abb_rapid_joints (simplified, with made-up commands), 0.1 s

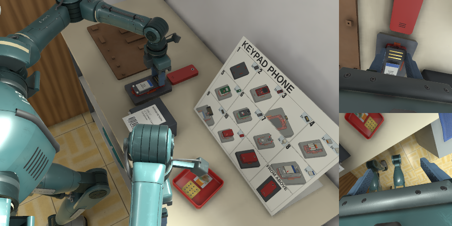R joints 94 45 -64 115 -74 115 -106, 374 -182 220, 0 0 -100, 0 -100 0, 110. L joints 85 59 -87 98 88 -89 55, 472 315 44, 0 0 -100, 28 -96 0, 44. Torso joints 255. Base. Camera 348 -430 841, 13 58 -80, 98 -21 0
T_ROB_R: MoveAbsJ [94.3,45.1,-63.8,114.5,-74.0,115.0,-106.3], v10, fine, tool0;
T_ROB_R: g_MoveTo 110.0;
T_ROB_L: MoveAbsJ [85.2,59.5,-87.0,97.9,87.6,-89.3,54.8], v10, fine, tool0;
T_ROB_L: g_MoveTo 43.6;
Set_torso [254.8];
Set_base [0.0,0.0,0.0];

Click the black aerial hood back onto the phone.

T_ROB_R: MoveAbsJ [94.3,45.0,-63.8,114.4,-74.0,115.0,-106.3], v10, fine, tool0;
T_ROB_L: MoveAbsJ [84.6,59.2,-87.1,97.4,87.1,-88.6,54.6], v30, fine, tool0;
T_ROB_L: g_MoveTo 30.7;
